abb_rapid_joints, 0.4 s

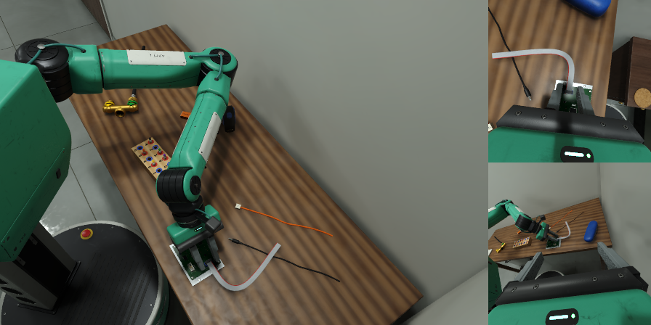R joints 18 57 23 126 -72 87 -4, 454 -336 297, 43 74 -51, 78 -59 -20, 110. L joints 76 32 -91 123 -126 70 50, 496 0 38, 34 -34 -87, -71 -71 0, 29. Torso joints 513. Camera 619 -308 834, -9 60 -79, 98 19 3
T_ROB_R: MoveAbsJ [17.8,56.6,23.3,125.8,-72.3,86.7,-4.3], vmax, fine, tool0;
T_ROB_R: g_MoveTo 110.0;
T_ROB_L: MoveAbsJ [76.3,31.7,-90.9,122.8,-126.2,69.8,50.2], vmax, fine, tool0;
T_ROB_L: g_MoveTo 28.6;
Set_torso [512.7];

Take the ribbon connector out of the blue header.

T_ROB_L: MoveAbsJ [76.3,31.7,-90.9,122.7,-126.1,69.8,50.1], vmax, fine, tool0;
T_ROB_L: g_MoveTo 0.0;
